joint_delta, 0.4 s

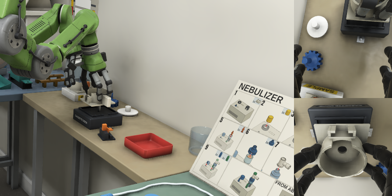R joints -24 -21 66 67 129 123 77, 491 -52 110, 25 -4 -97, 13 99 0, 62, tips 19 -40 146, 18 38 146, -18 39 146, -18 -42 147. L joints 1 18 1 102 158 139 135, 543 81 128, 16 -49 -86, -98 2 -19, 126, tips 18 74 147, 18 -74 147, -18 -74 147, -18 74 147. Torso joints 798. Base. Camera -558 -1338 579, 68 68 -28, 72 -69 9

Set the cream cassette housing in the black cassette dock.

R502512491487501495495485t499523495i500467491m500466490r500536491 B500500500
